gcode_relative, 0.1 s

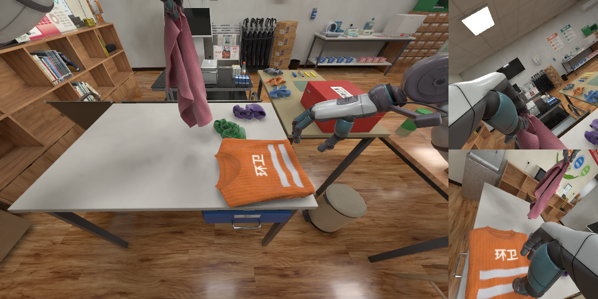R 571 -271 1036, 5 8 -100, 50 86 9, 52, tips 21 22 153, 29 94 154, 6 95 155. L 776 129 1335, 56 -10 -82, -81 14 -57, 1, tips 18 -45 153, 29 -66 156, 6 -67 154. Base. Head 0 46. Camera 228 0 1355, 70 0 -72, 0 -100 0

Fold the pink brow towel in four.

T2 G91 G1 X0.0 Y0.0 Z0.0 A0.0 B0.0 C0.0 S0.0
M100 (base) 0.0 5.1 0.0
